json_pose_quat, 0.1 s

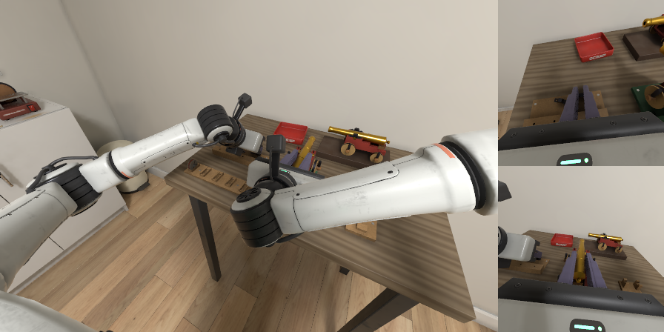R 552 59 104, 96 -9 -25, -9 -100 0, 23. L 658 212 23, 73 -9 -68, -13 -99 0, 13. Base. Head 22 39. Camera 149 32 388, 72 29 -63, 37 -93 0
{"right": {"position": [0.552, 0.059, 0.104], "rotation": [0.028, 0.791, -0.035, 0.610], "gripper": 0.023}, "left": {"position": [0.658, 0.212, 0.023], "rotation": [0.026, 0.913, -0.059, 0.402], "gripper": 0.013}, "base": [0.000, 0.000, 0.000], "head": [0.384, 0.682]}

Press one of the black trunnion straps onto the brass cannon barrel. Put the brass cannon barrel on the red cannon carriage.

{"right": {"position": [0.552, 0.059, 0.101], "rotation": [0.029, 0.794, -0.034, 0.606], "gripper": 0.036}, "left": {"gripper": 0.000}, "head": [0.385, 0.682]}
